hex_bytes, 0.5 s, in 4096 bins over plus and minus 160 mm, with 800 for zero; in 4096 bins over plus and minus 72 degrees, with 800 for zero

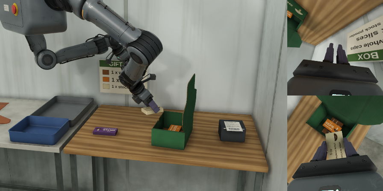R 48 570 1502, 53 79 30, 48 0 -88, 53. L -63 477 1870, 52 82 25, -43 0 90, 15. Base. Camera 766, 0 32 95, 100 -1 0

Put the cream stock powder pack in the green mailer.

80080080080080080077C800800800800800800D6B8B28496CC
